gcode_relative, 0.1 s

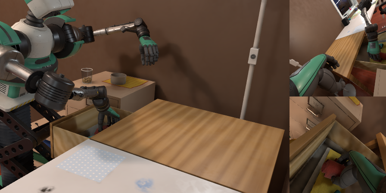R 357 130 65, -3 -15 -99, 21 97 -15, 37, tips 15 21 125, 21 72 126, 4 73 126, -12 73 122, -27 75 109. L 439 400 342, 15 -18 -97, -61 76 -24, 50, tips 15 -15 124, 21 -79 125, 4 -80 125, -13 -80 122, -27 -82 109. Base. Camera 892 -984 670, -29 90 -33, 94 33 7

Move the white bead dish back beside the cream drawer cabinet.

T1 G91 G1 X0.5 Y1.2 Z0.1 A0.6 B-0.1 C0.0 S40.4
T1 M100 (thumb) 0.0 -1.6 0.1
T1 M100 (index) 0.0 1.6 0.1
T1 M100 (middle) 0.0 1.5 0.0
T1 M100 (ring) 0.0 1.7 0.0
T1 M100 (little) 0.0 1.7 0.0
T2 G91 G1 X0.0 Y0.0 Z0.0 A0.0 B0.0 C0.0 S49.9
